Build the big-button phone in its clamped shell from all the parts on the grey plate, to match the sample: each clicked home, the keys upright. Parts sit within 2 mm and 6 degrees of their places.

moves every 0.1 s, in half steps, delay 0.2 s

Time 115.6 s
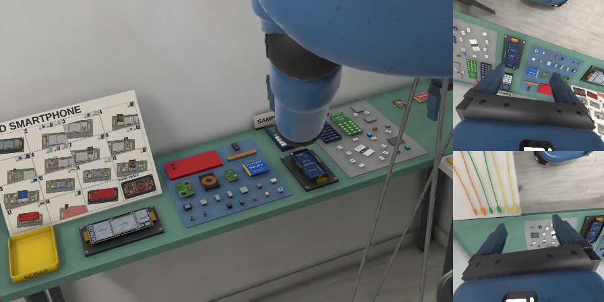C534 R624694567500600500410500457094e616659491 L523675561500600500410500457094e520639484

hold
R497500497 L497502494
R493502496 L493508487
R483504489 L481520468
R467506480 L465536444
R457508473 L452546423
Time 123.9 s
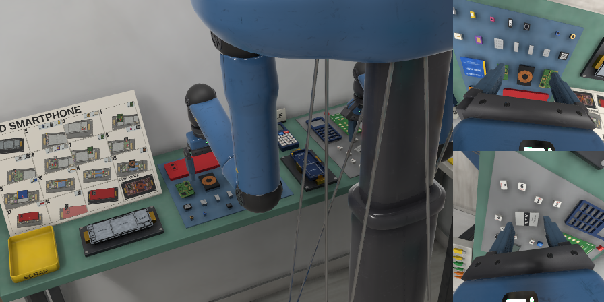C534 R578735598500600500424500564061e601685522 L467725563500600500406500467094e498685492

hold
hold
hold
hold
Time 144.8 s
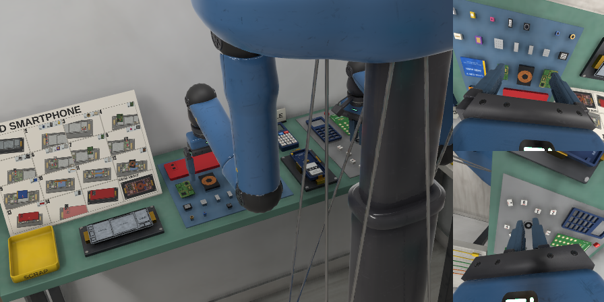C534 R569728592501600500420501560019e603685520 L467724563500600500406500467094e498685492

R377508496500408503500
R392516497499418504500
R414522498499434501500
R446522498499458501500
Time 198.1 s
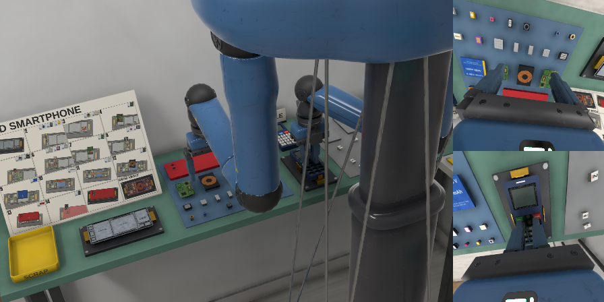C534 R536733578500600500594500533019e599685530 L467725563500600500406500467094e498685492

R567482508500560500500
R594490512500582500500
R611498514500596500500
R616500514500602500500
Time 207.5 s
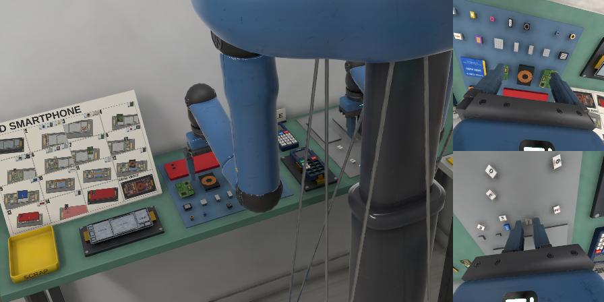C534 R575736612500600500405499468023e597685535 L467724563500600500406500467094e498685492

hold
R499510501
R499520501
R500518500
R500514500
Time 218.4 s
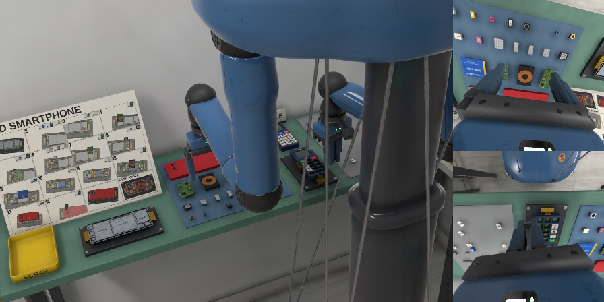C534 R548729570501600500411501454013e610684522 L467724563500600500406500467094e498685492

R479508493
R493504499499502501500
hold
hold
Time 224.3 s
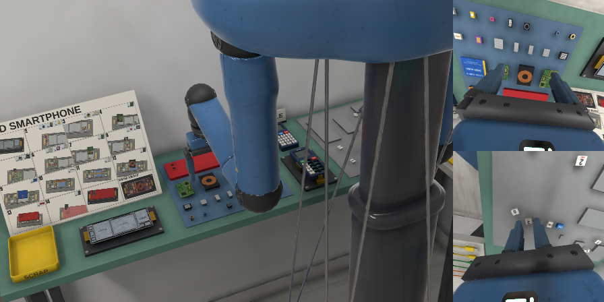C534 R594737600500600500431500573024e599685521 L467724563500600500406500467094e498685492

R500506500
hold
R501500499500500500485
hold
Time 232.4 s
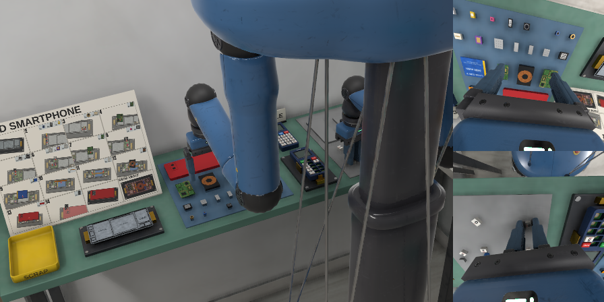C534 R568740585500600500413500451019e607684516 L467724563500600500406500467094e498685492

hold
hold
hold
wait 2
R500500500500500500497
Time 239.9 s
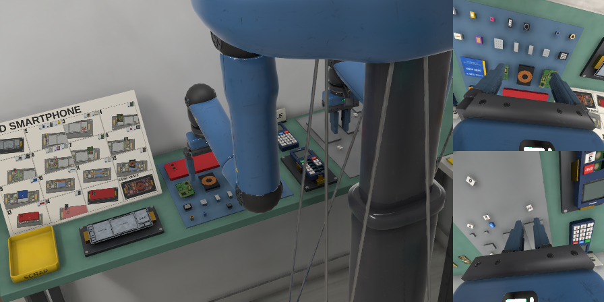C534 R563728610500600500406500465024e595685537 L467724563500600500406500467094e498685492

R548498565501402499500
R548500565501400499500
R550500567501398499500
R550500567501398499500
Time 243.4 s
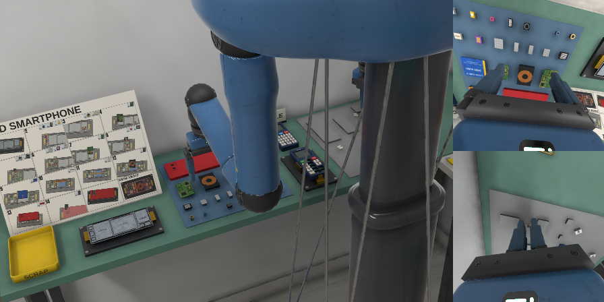C534 R591735648500600500567500426013e596677568 L467724563500600500406500467094e498685492

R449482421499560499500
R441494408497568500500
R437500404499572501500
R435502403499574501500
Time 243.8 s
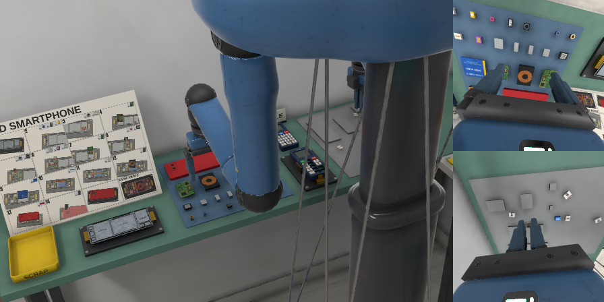C534 R582728634501600501537500407013e594681558 L467724563500600500406500467094e498685492

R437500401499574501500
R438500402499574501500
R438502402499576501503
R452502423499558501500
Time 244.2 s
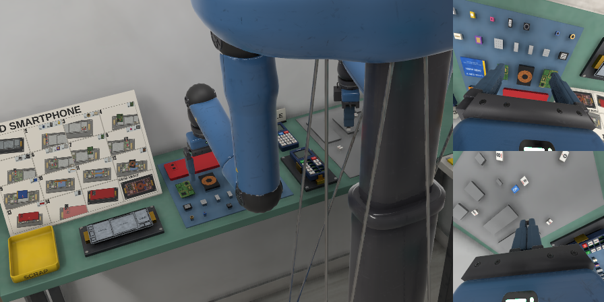C534 R568728612500600501482501402006e595685540 L467724563500600500406500467094e498685492

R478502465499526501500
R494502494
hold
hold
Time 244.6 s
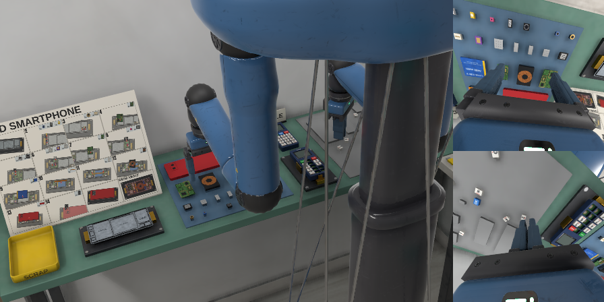C534 R560728600500600501451501413007e598685531 L467724563500600500406500467094e498685492

hold
R504504504500496500516
R509510511500490500500
R518520528500476500500
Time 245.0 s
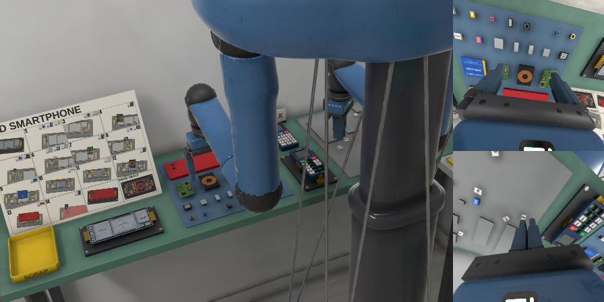C534 R560729600500600500451500413014e598685531 L467724563500600500406500467094e498685492

R528530543500464500500
R531526549500464500500
R526518542501468499500
R518510525501478499500
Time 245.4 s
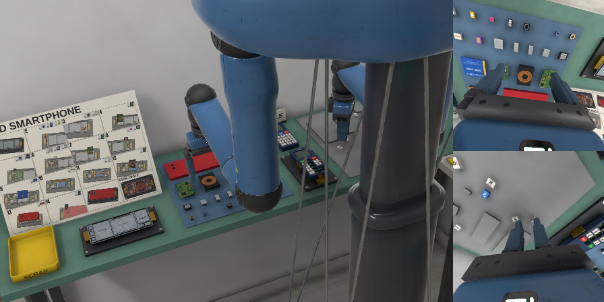C534 R565734607500600500470499405023e597685534 L467724563500600500406500467094e498685492

R507506510500490500500
hold
R500500500
R501500501
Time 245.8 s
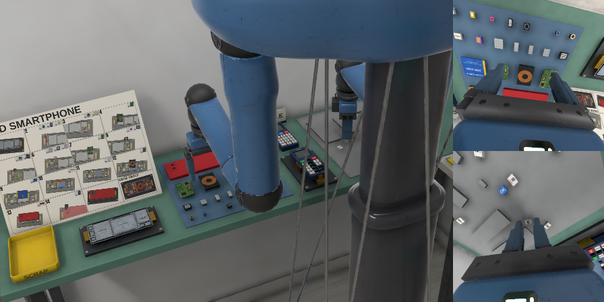C534 R568736612500600499483499401023e596685538 L467724563500600500406500467094e498685492

hold
hold
hold
R500510500500504500500
R500518500500508500500
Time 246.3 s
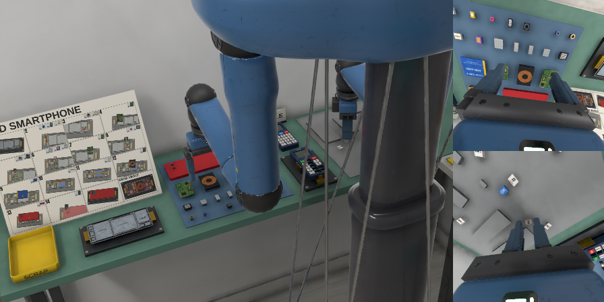C534 R568736612500600500483500402023e596685538 L467724563500600500406500467094e498685492

R500518500
R500514500
R500508500
hold
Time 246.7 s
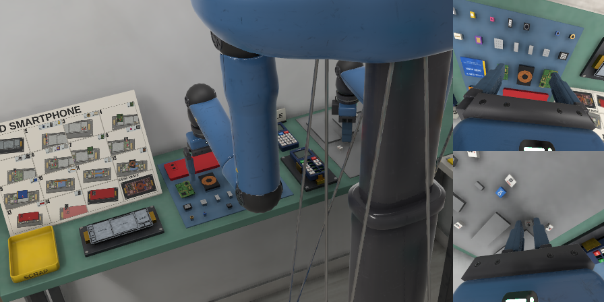C534 R568739612500600500479500402023e596685538 L467724563500600500406500467094e498685492

hold
R500498500500500500486
hold
hold
hold
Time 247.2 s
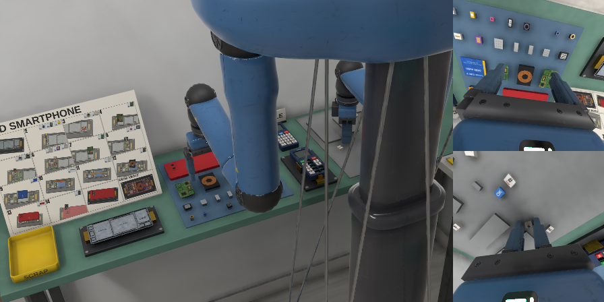C534 R568740612500600500479500402023e596685538 L467724563500600500406500467094e498685492

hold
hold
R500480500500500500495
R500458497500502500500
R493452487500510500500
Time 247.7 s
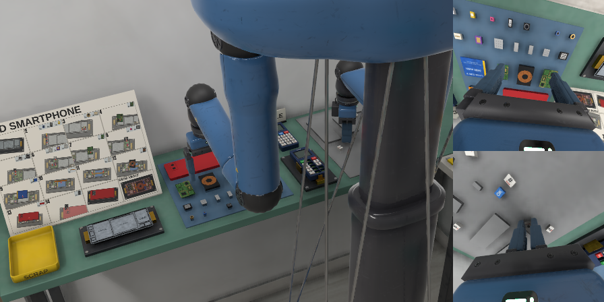C534 R568740613500600500479500402014e596685538 L467724563500600500406500467094e498685492

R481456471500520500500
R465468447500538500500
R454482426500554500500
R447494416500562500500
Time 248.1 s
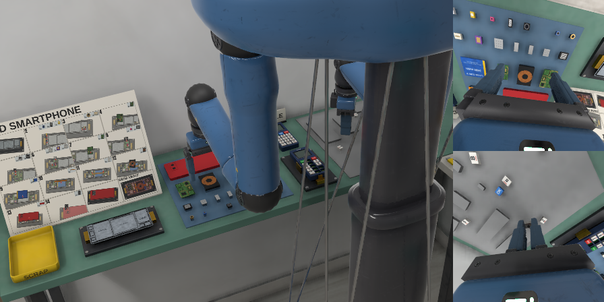C534 R566731610500600500471500404014e596685536 L467724563500600500406500467094e498685492

R443500412499564501500
R443502409499566501500
R444502414499564501500
R452506423499556501500
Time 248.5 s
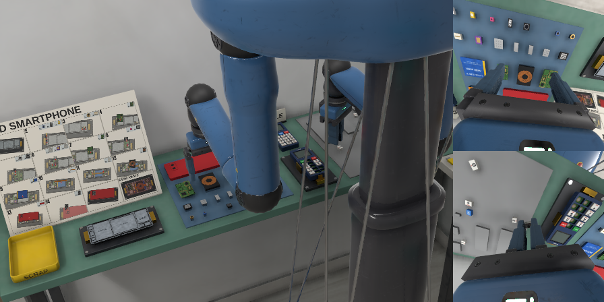C534 R555728592500600501432501426013e601685528 L467724563500600500406500467094e498685492

R460510437499546501500
R475510462499530501500
R488508483499514501500
hold
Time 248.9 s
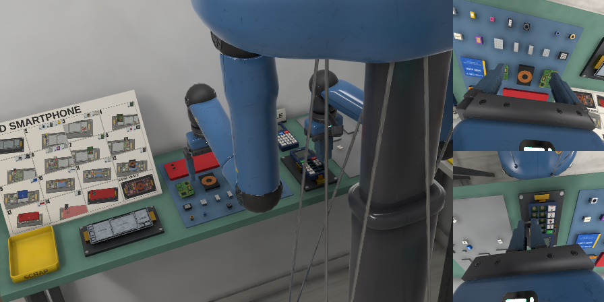C534 R545729575501600501408501461013e606685525 L467724563500600500406500467094e498685492

R499502499
hold
hold
hold
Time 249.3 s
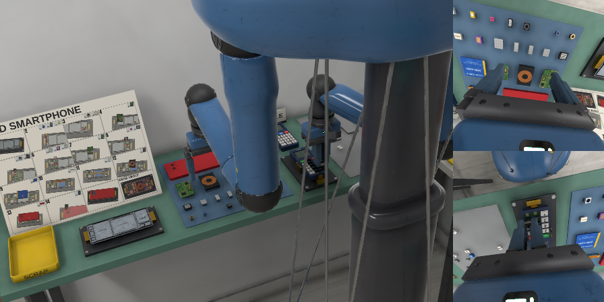C534 R543731573500600500406500467013e606685525 L467724563500600500406500467094e498685492

R500504500
R500508500
R500510500
R500510500
R500510500
R500510500
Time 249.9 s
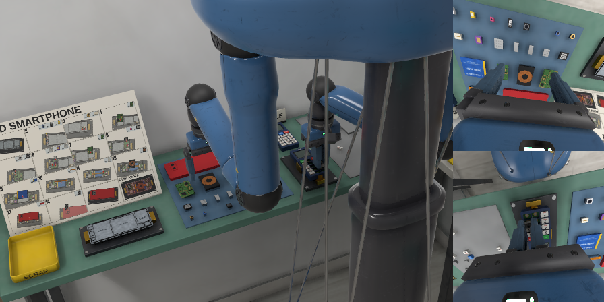C534 R543732573500600500406500467013e606685525 L467724563500600500406500467094e498685492

R500512500
hold
hold
R500504500
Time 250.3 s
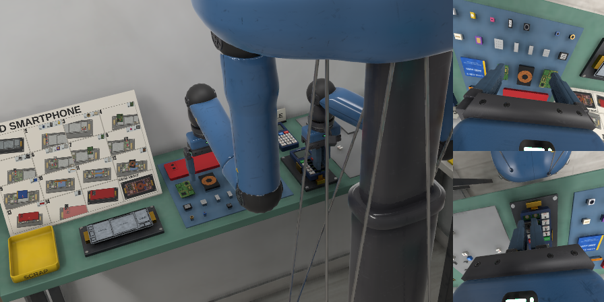C534 R543733573500600501406500467013e606685525 L467724563500600500406500467094e498685492

R500500500497500500515
R500500500499500501506
R500500500500500500500
hold
hold
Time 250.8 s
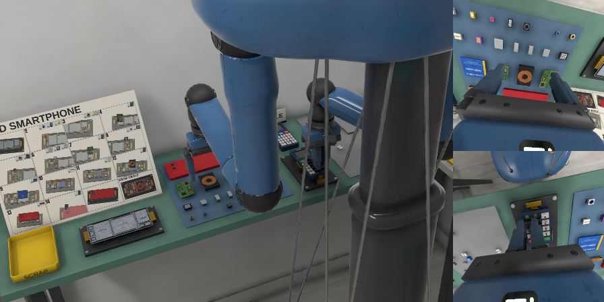C534 R543733573500600500406500467022e606685525 L467725563500600500406500467094e498685492

hold
hold
R500494500
R503490500
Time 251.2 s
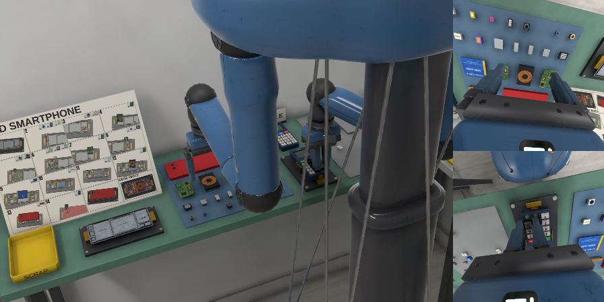C534 R543733573500600500406500467019e606685525 L467724563500600500406500467094e498685492

R514492505
R523500508
R517508505
R506514503
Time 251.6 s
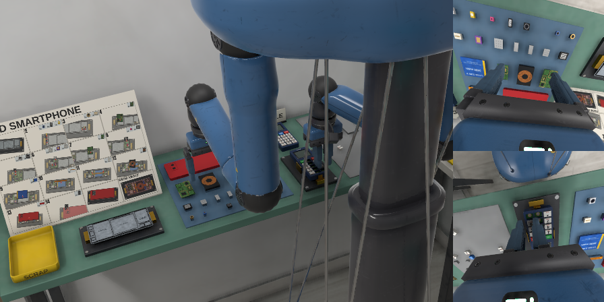C534 R545732574500600500406500467019e607685525 L467724563500600500406500467094e498685492

R501512501
hold
hold
hold
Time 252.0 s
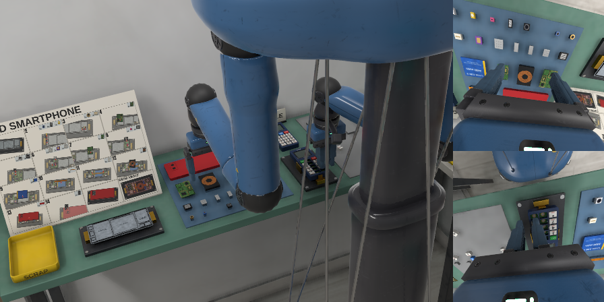C534 R546733574499600500406500467019e608684523 L467724563500600500406500467094e498685492

R501498501
R503486503
R513478512
R529476525500500500504
R555482547
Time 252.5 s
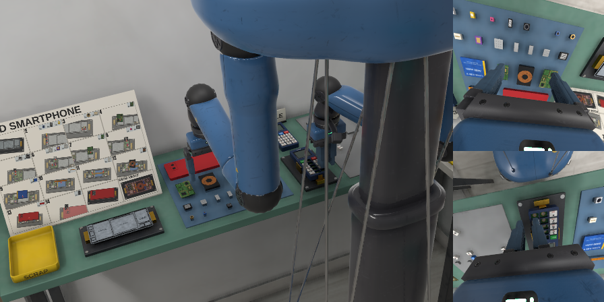C534 R547732574500600500406500467019e607685523 L467725563500600500406500467094e498685492

R578492569
R590498580
R594500584
R597504584
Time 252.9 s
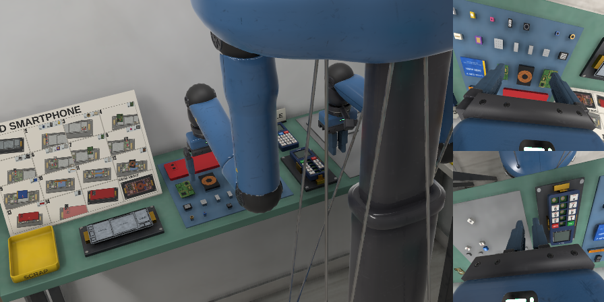C534 R558729584499600500406499467022e605685522 L467724563500600500406500467094e498685492

R594508581
R584520572
R566528558
R540530536
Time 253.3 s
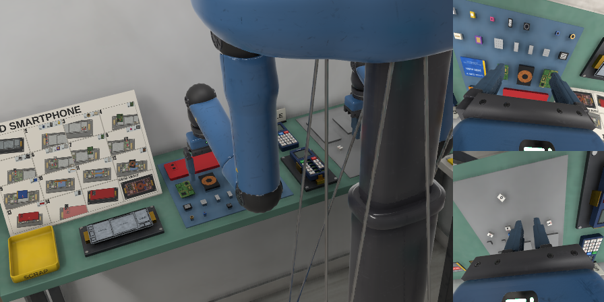C534 R579729603499600499406499467023e599685527 L467724563500600500406500467094e498685492

R517526517
R506514506
R501504501
hold
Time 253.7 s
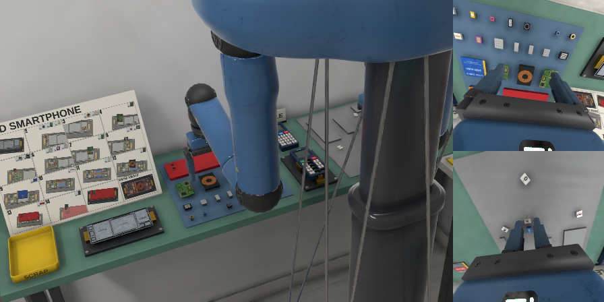C534 R588736611499600499406499467023e598685533 L467724563500600500406500467094e498685492

hold
hold
R500510500500504500500
R500518500
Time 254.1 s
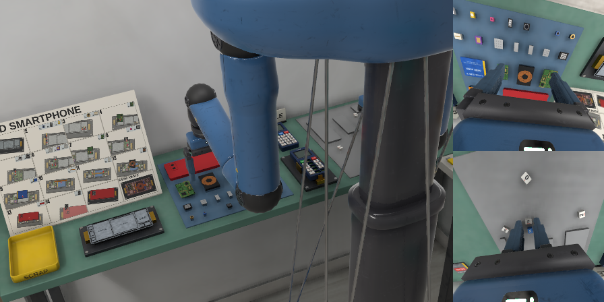C534 R589736611500600500406500467023e598685533 L467724563500600500406500467094e498685492

R501518499500502500500
R500514500
R499508499
hold
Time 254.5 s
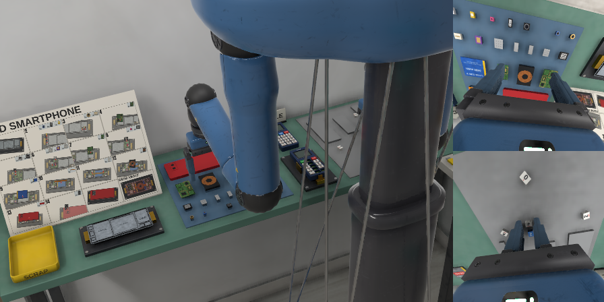C534 R589740611500600500405500469023e598685532 L467724563500600500406500467094e498685492

hold
R500498500500500500485
hold
hold
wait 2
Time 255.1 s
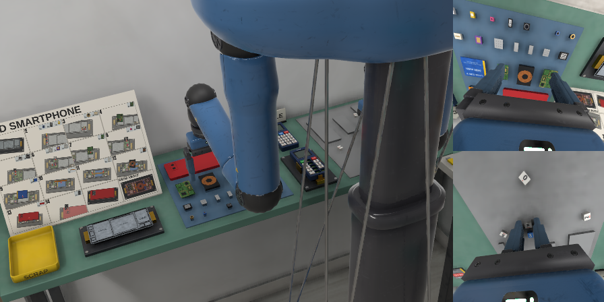C534 R589740611500600500405500469023e598685532 L467724563500600500406500467094e498685492

hold
hold
R500500500500500500494
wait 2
R500480500
R499460499500498500500
R494452492500486500500
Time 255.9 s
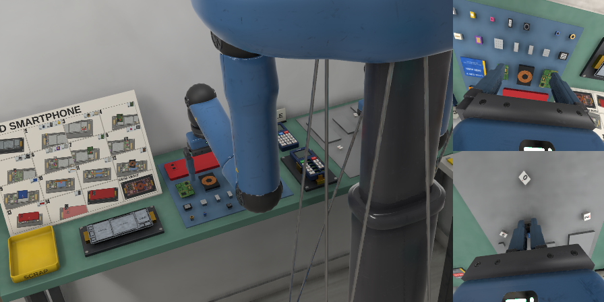C534 R589740611500600500405500469013e598685532 L467724563500600500406500467094e498685492

R485456483500468500500
R471468472500442500500
R458482463500418500500
R452492457500404500500
